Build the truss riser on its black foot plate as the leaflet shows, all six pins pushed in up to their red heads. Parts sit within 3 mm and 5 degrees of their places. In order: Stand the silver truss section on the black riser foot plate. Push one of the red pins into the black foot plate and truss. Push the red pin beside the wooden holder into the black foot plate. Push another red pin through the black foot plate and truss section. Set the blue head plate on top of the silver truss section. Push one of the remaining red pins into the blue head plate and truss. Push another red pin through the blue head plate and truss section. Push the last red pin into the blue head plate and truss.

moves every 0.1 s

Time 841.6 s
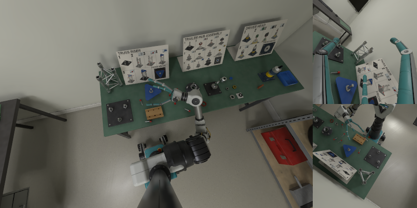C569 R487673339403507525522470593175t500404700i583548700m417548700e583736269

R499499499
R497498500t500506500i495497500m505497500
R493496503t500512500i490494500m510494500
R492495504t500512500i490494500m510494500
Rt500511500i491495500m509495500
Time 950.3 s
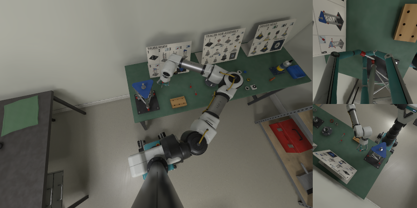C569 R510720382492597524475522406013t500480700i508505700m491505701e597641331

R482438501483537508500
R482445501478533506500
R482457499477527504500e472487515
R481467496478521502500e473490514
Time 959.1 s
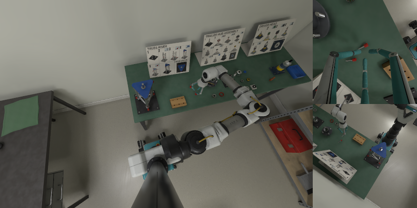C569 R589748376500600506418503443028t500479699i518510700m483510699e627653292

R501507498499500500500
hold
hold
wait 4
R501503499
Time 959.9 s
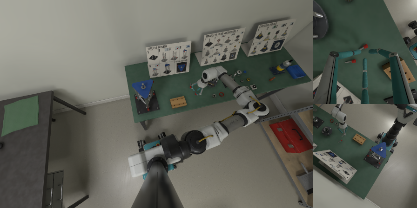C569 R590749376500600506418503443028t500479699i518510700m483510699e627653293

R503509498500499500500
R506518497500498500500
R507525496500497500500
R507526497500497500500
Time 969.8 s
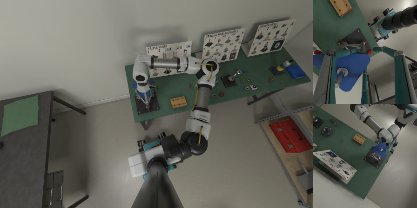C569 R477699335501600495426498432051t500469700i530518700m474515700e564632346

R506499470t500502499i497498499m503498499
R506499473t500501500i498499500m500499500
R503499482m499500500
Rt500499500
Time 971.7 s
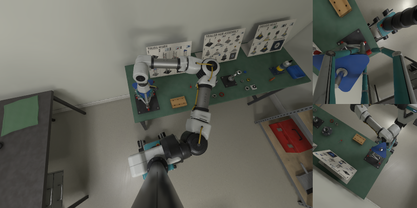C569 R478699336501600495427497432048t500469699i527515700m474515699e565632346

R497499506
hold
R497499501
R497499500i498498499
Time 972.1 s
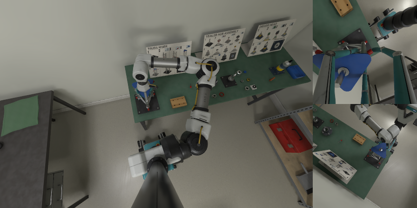C569 R477699337501600495427498432050t500469699i528517700m474515699e564632346

R497499499t500501500i497498499
R498499495
R500499490i496498499
R502499480i496498499
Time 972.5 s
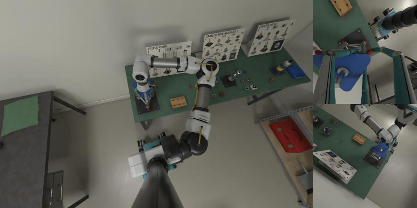C569 R477699337501600495426498432049t500468700i527516699m474515699e564632346

R505499472t500502500
R506498469i499500500
R506499473i501501501
R504499482t500499500i502501501
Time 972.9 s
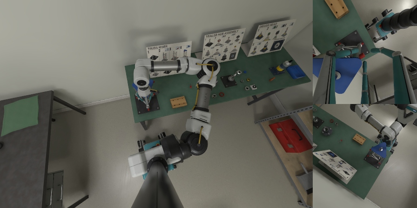C569 R479699328501600496427498432046t500470700i525515699m474515699e565631346

hold
R500499495
hold
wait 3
R501496495501498500500t500505500i495497500m505498500
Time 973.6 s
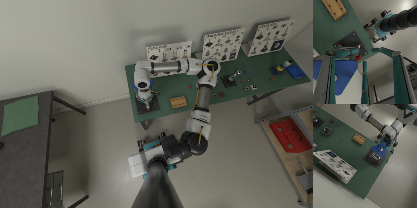C569 R479699326501600495427498432048t500469700i526515700m474515699e565631345

R505491492502494501500m509495500
R513480491507487503500t500505500i495497500m504498500
R521470494512479505500t500505500i495497500m504498500
R530459502519472506500t500501500i499499500m501499500
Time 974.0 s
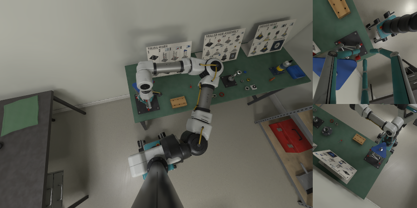C569 R483694325499600501435500424034t500476700i520512700m480512699e569629343

R536454510524467506500t500506498i493496498m508495498
R540453518528463504500t500502500i499499500m501499500
R542455522529462500500t500506499i493496498m506497498e564494464
R546460526530461494500t500499501i502501501m497502501e564499460
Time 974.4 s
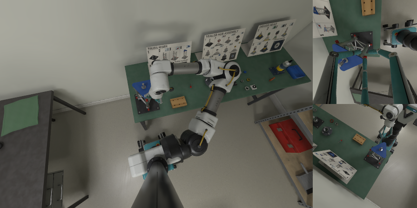C569 R494680331488596526467521408024t500480699i516509699m484509699e586625335

R550466530529461488500
R555474535528461481500
R560481539526461475500
R564488544522461469500
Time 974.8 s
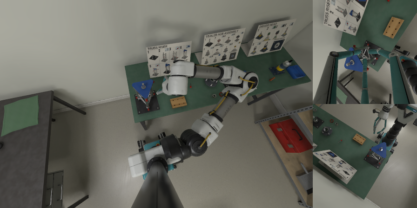C569 R510670344486586549512550414028t500479699i517510700m482510699e605628322

R568493547518460465500
R571497550512460461500
R572499552507460460500
R572500552501460460500
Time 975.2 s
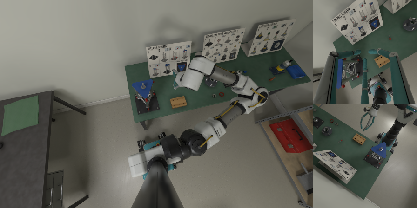C569 R533668360495581558565546440028t500479699i518510700m482510699e618638308

R570503551496460461500
R566510548492459463500
R560519545489458465500
R553531540486457469500
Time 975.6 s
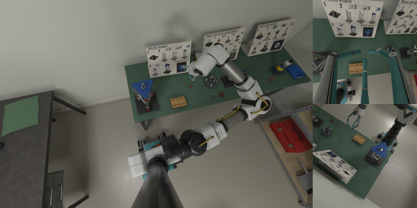C569 R555671376505585552596510475028t500479699i518510700m482510699e624643301

R546542535484456473500
R539555530484456477500
R533565525483455480500
R528573521483454484500
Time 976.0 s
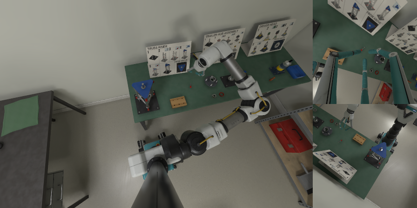C569 R569687386507592538596483523028t500479699i518510700m482510699e624646299

R525577520483453486500
R524578519484453489500
R524579518484453491500
R523577517485455493500
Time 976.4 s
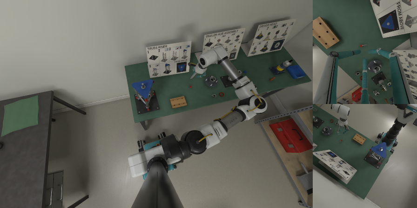C569 R577713391505597522569481570028t500479699i518510700m482510699e623650301

R521574516486458495500e488505521
R517568513489463497500e487505521
R515562511491469498500e486505521
R511552507494477499500
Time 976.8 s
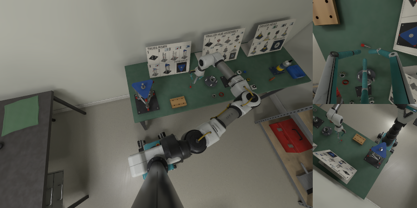C569 R583736395502600509532491594028t500479699i518510700m482510699e619652308

R508543505496484500500
R504530502498490500500
R501519500
hold
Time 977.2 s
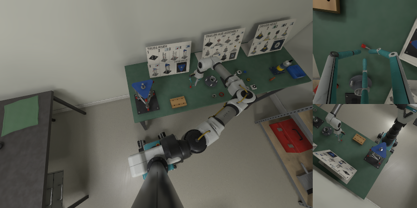C569 R585748396501600505518495598028t500479699i518510700m482510699e616654311

hold
hold
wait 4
R498503498500501500500
R496509497
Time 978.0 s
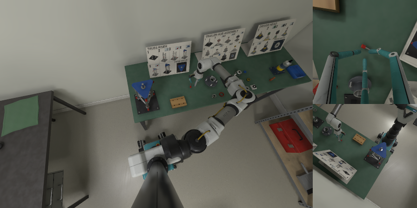C569 R585749396501600505518495598028t500479699i518510700m482510699e616654312

R493518496500502500500
R491525496500502500500
R492526496
R495524497
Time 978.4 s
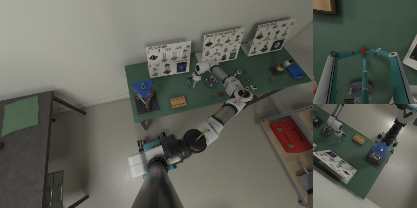C569 R583757396501600505520495598028t500479699i518510700m482510699e615656313

R497517497
R498511498
R499506498
R499502499
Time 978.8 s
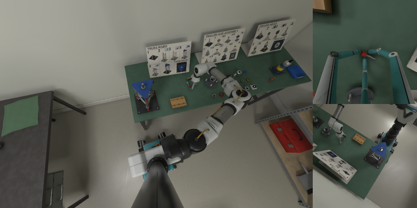C569 R582762395501600505520495598028t500479699i518510700m482510699e614658314

hold
hold
hold
Rt500501500i495497501m504497501
hold
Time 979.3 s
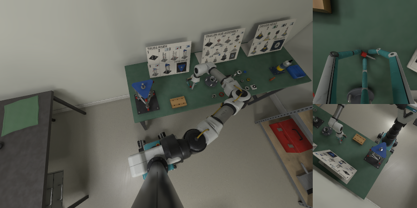C569 R582762395501600505520495598025t500480699i515509700m484509700e614658314

Ri494497500m505497501
Ri493496499m507497499
Rm506497499
hold
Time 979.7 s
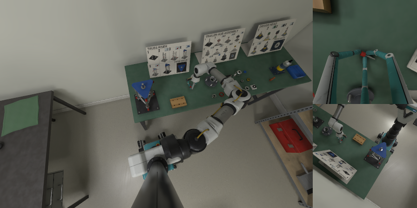C569 R582762395501600505520495598016t500479700i509505700m490506700e614658314

Ri497498499m505497499
Rt500501500i495498499m507496499
Rt500502500i494497499m507496499
Rt500503499i493497498m507495498
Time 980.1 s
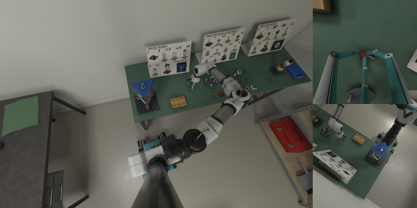C569 R582762395501600505520495598014t500479700i509504700m491505701e614658314

Rt500504499i492497497m508495497
Rt500505499
hold
hold
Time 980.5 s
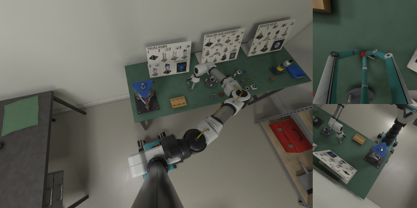C569 R582762395501600505520495598013t500479700i508504700m491504701e614658314

R498493499501501500500
R496485500501503500500
R489471502503505500500
R481460505504508501500
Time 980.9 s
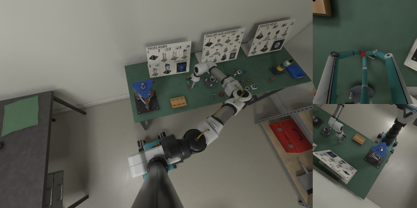C569 R580757396501600507523493597013t500479700i508504700m491504701e615657313

R470454508507511501500
R460452512509513502500
R448454517511516503500e493488509
R438457521514518505500e487488516
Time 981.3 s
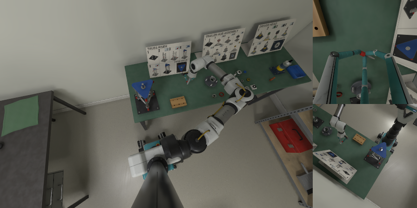C569 R568743401500599517537485591013t500479700i508504700m491504701e614654314

R430460523515519506500
R426462524517520507500
R423463525517520509500
R422466523517520510500
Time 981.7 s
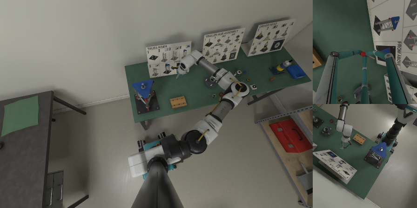C569 R545731411499594534558473577013t500479700i508504700m491504701e608650321

R420470520516519512500
R419474515514519514500
R417479510512518516500e466497527
R416484505510517518500e464498526
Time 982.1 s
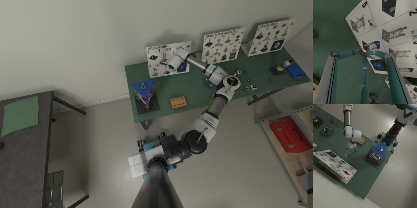C569 R519723417494587548576473559013t500479700i508504700m491504701e598649331

R415489499508516520500e462501525
R414493494506516521500e463505523
R414495489503516522500e459508523
R414494486500515522500e457509522
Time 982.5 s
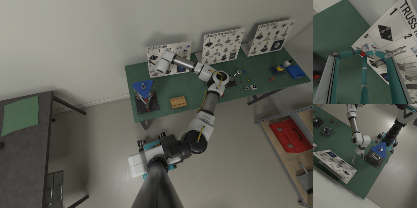C569 R492720417484582555589488543013t500479700i508504700m491504701e586649339

R415491481497515521500e454507521
R418488476494515520500
R420482471491515517500
R423478467489516515500
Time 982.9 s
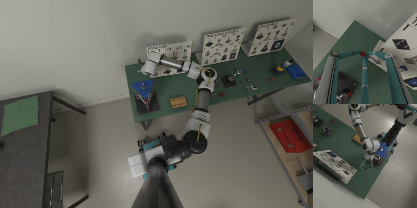C569 R466716410476581553596510527013t500479700i508504700m491504701e570650345

R428473462485516512500
R434470457482516508500
R444468454480516503500
R451468453478516498500
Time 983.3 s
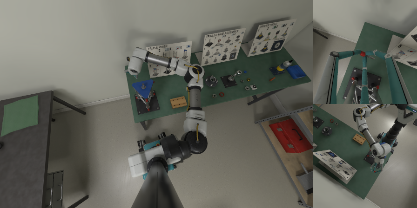C569 R446708396477588541597522507013t500479700i508504700m491504701e552648350

R460469452477516493500
R468471451476516489500
R477473452476516486500
R486478454477515484500
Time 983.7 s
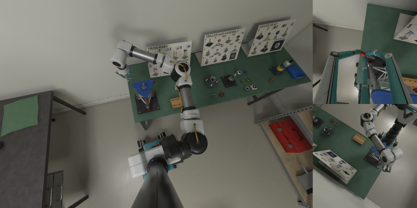C569 R437700380493598519598510485013t500479700i508504700m491504701e531642350

R494483458480512484500
R501489463483510485500
R505494470487508488500
R508498476491506491500
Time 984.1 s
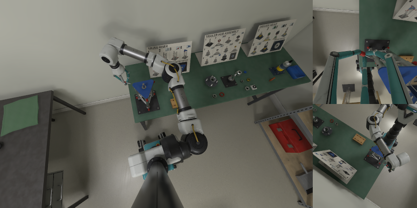C569 R439697368510600500596491474013t500479700i508504700m491504701e518639347

R508500484494504494500
R507502490
R505501495
Re502483498
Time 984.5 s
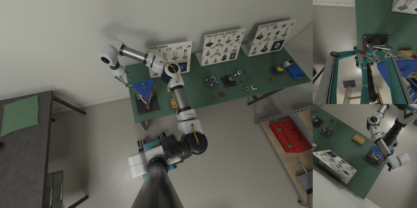C569 R441698365513599496595486472013t500479700i508504700m491504701e517640347

R501499498500500499500
hold
R499499498
hold
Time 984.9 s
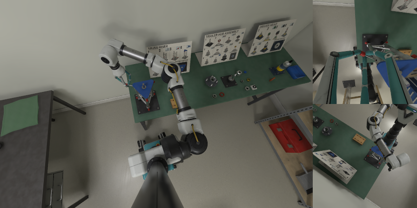C569 R441698365514599496595485472013t500479700i508504700m491504701e517640347

hold
R500499498500501500500
R502499497500502501500
R505499496501503501500
R507499496
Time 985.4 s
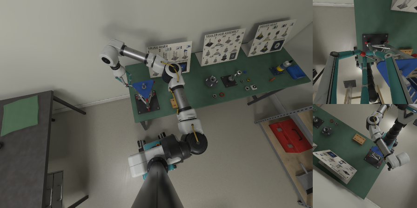C569 R442698364513599496594486470013t500479700i508504700m491504701e518640347

R507499496
R506499496
R506499496
R507499496
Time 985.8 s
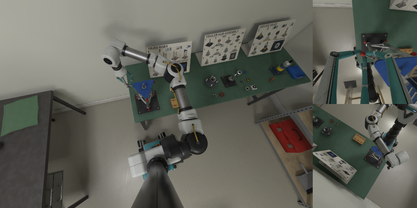C569 R444698363513599496594487469013t500479700i508504700m491504701e521640348

R508499496
R507499496
R507499496
R507499497
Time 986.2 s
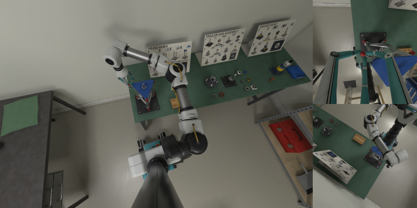C569 R447698363513599496594487469013t500479700i508504700m491504701e523640348

R507499497
R507499496
R507499496
R507499496
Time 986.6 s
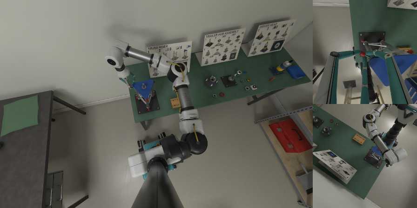C569 R449698362513599496594487469013t500479700i508504700m491504701e526641349

Re510479498
R503499497
hold
hold
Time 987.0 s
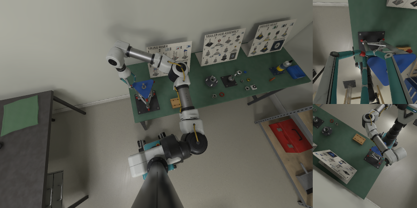C569 R450698361513599496594486469013t500479700i508504700m491504701e527641349

hold
R501499498500500502500t500501500i499500500m501500500
R502499498501500504500t500501500i499500500m500500501
R505499497502499508500t500499500i501500500m499500500
R507500497503499511500t500498500i501501500m499500500
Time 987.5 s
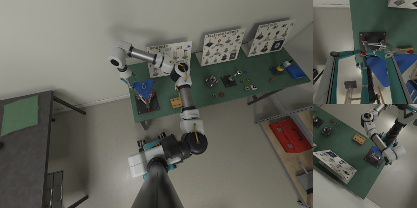C569 R451698361508600498595492469016t500478700i509504700m490505701e531641350

R509500496504498512500t500497500i502501500m498501499
R509500496503499511500t500497500i502502500m498502500e540484500
R510500496502499508500t500493500i512509500m489508499
R510499495501500505500t500489499i518514499m482513498
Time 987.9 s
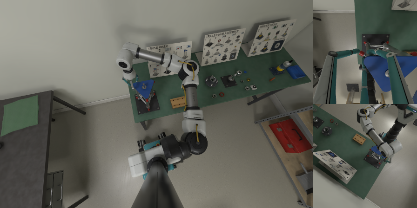C569 R453698361497600501596504471031t500472700i517508700m482508700e542639350

R511499495i519515498m481514497
R510499496t500496500i514511498m489508499
R508499497t500501500i502501500m500500501
R506499496i495496501m505497501
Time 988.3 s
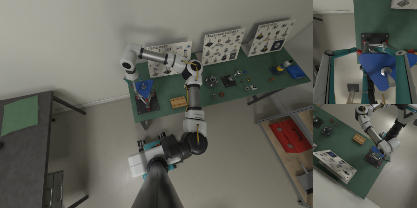C569 R456698360495600501595505470058t500466700i532519699m470518699e547638350

hold
R501499498
R496499500
R490499501t500503500
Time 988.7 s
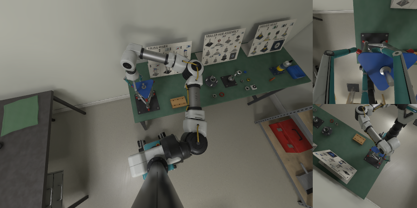C569 R456698360495600501595505470052t500465700i527516699m473516699e547638350

R481499504
R474499506
R471499507t500501500
R474499506t500502500
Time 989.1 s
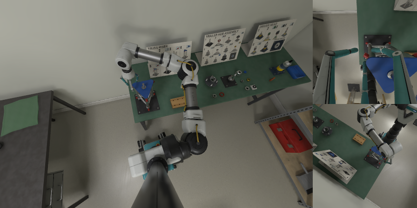C569 R449698362496600501595504470050t500468700i527516699m473516699e540638350

R483499503
hold
hold
hold
hold
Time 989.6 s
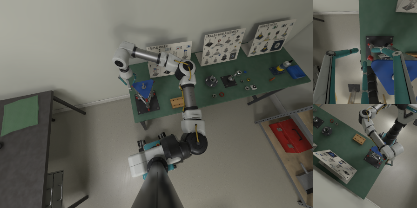C569 R446698363495600501595505470049t500470700i527516699m473516699e537638350

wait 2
R495497500502500502500t500494500i505503500m495503500
R491493501504500503500t500489500i509505500m491505500
R483487502508500507500t500488500i510506500m490506500
R478480502512500511500i507504500m493504500
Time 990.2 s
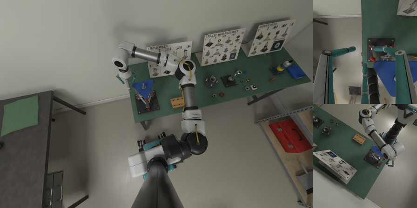C569 R443696364491599506595510471071t500458700i536521699m464521699e537637349

R475474502517500516500
R476470503521500519500
R477469502523500521500
R478469502523500522500
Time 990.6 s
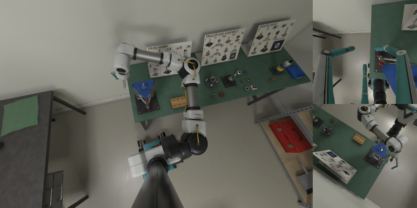C569 R434687367472592528591535476074t500457700i538522699m462522699e541633349

R479471501521500521500
R482475500519500518500
R486482500513500513500
R490489500508500507500
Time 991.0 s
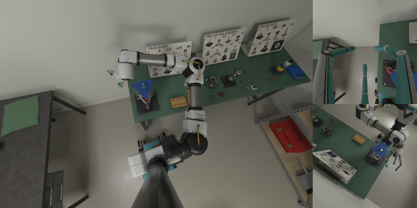C569 R427679369456578544582555484074t500457700i538522699m462522699e546632349

hold
R496497500
hold
hold
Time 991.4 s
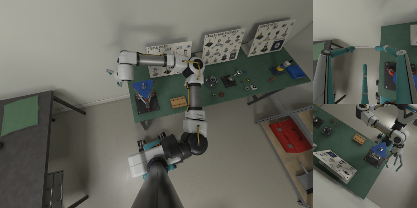C569 R426678369455577546581556485074t500457700i538522699m462522699e546631349

R499499498
hold
hold
hold
